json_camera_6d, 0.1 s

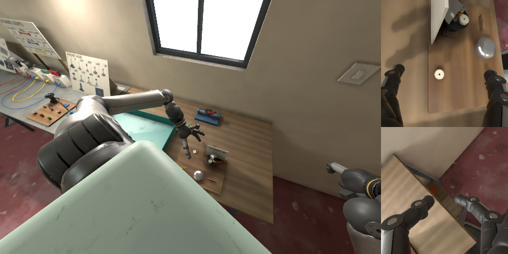R 499 173 430, 38 16 91, 45 83 -34, 30, tips 0 -25 145, 23 103 129, 0 23 147, -23 98 133. L 22 112 713, 46 82 34, -43 54 -73, 124, tips 0 72 146, 23 -101 130, 0 -70 148, -23 -101 130. Base. Head 42 52. Camera 702, 0 -61 -79
{"right": {"position": [0.499, 0.173, 0.430], "rotation": [0.809, -0.536, -0.242, 0.448, 0.828, -0.338], "gripper": 0.030, "thumb": [0.000, -0.025, 0.145], "index": [0.023, 0.103, 0.129], "middle": [0.000, 0.023, 0.147], "ring": [-0.023, 0.098, 0.133]}, "left": {"position": [0.022, 0.112, 0.713], "rotation": [0.775, -0.192, -0.601, -0.429, 0.539, -0.725], "gripper": 0.124, "thumb": [0.000, 0.072, 0.146], "index": [0.023, -0.101, 0.130], "middle": [0.000, -0.070, 0.148], "ring": [-0.023, -0.101, 0.130]}, "base": [0.000, 0.000, 0.000], "head": [0.741, 0.916]}

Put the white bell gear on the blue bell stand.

{"right": {"position": [0.500, 0.173, 0.430], "rotation": [0.808, -0.537, -0.242, 0.448, 0.828, -0.338], "gripper": 0.030, "thumb": [0.000, -0.024, 0.145], "index": [0.023, 0.103, 0.130], "middle": [0.000, 0.023, 0.146], "ring": [-0.023, 0.102, 0.130]}, "left": {"position": [0.023, 0.113, 0.714], "rotation": [0.784, -0.133, -0.606, -0.445, 0.559, -0.699], "gripper": 0.121, "thumb": [0.000, 0.070, 0.145], "index": [0.023, -0.103, 0.129], "middle": [0.000, -0.069, 0.146], "ring": [-0.023, -0.103, 0.129]}, "base": [0.000, 0.000, 0.000], "head": [0.739, 0.915]}
